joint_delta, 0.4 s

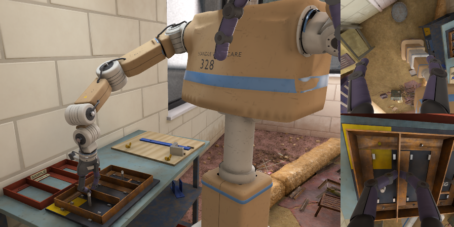R joints 63 26 -100 55 -65 -17 -81, 402 -352 887, -3 -19 -98, -93 -36 10, 0, tips 0 -5 144, 0 8 145. L joints 145 16 -146 70 -84 59 -151, 425 330 1388, 0 0 -100, 0 -100 0, 126, tips 0 75 146, 0 -74 147. Torso joints 712. Base. Camera 703 485 1391, -61 -75 -25, -77 64 -1

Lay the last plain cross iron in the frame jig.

R486482492454523515476501t500526482i500458468 B500500500
